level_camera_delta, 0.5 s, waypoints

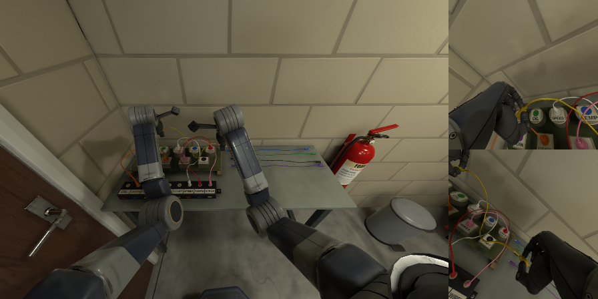R -8 403 477, 1 100 6, -7 -6 100, 1, tips 18 34 106, 18 57 108, 6 44 64, -10 43 57, -22 41 52. L -291 404 576, -1 97 25, 44 23 -87, 1, tips 18 -34 106, 19 -57 108, 7 -44 64, -10 -42 58, -22 -41 53. Base. Camera 625, 0 66 75, 100 0 0

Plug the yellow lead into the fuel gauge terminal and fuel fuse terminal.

R501500500500500500499t501502498i500497498m500500500r500500500l501500500 L501499500500500501499t500497498i501504498m500500500r500500500l501501501 B512574512
